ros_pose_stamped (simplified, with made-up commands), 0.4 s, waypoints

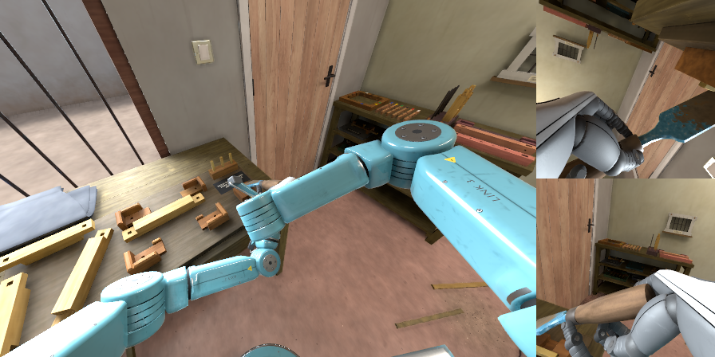R 494 -94 185, 56 11 -82, 42 -89 17, 43, tips 15 18 124, 22 76 126, 4 76 125. L 552 -64 160, 82 32 46, -37 93 0, 11, tips 16 -28 124, 16 -63 125, 6 -45 63. Base. Head -9 43. Camera 148 -12 576, 72 -11 -68, -15 -99 0
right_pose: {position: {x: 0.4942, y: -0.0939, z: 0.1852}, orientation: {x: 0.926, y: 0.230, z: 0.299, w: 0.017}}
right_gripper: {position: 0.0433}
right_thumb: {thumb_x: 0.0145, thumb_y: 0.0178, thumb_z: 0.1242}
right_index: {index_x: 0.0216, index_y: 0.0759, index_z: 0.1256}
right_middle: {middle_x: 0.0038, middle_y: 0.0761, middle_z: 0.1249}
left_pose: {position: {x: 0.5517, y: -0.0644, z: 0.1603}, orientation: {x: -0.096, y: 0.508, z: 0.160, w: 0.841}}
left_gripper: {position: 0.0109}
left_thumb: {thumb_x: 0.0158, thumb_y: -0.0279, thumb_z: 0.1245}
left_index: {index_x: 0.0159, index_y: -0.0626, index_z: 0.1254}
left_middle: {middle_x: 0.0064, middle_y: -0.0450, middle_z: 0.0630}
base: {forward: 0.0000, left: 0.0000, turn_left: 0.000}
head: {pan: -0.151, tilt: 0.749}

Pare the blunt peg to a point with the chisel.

right_pose: {position: {x: 0.5166, y: -0.0788, z: 0.2024}, orientation: {x: 0.904, y: 0.225, z: 0.362, w: -0.018}}
right_gripper: {position: 0.0434}
right_thumb: {thumb_x: 0.0146, thumb_y: 0.0180, thumb_z: 0.1243}
right_index: {index_x: 0.0215, index_y: 0.0762, index_z: 0.1256}
right_middle: {middle_x: 0.0038, middle_y: 0.0762, middle_z: 0.1248}
left_pose: {position: {x: 0.5518, y: -0.0641, z: 0.1613}, orientation: {x: -0.096, y: 0.508, z: 0.160, w: 0.841}}
left_gripper: {position: 0.0000}
left_thumb: {thumb_x: 0.0158, thumb_y: -0.0459, thumb_z: 0.1185}
left_index: {index_x: 0.0182, index_y: -0.0462, index_z: 0.1198}
left_middle: {middle_x: 0.0063, middle_y: -0.0451, middle_z: 0.0629}
base: {forward: 0.0001, left: 0.0001, turn_left: 0.000}
